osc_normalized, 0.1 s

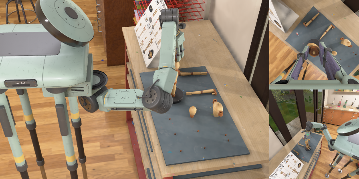R 613 154 275, 21 22 -95, 74 -68 0, 31. Base. Camera 348 -1246 1293, 4 75 -66, 100 -5 1

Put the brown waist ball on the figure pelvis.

[0.000, 0.000, -0.005, 0.000, 0.000, 0.000, 0.66, 0.000, 0.000, 0.000]
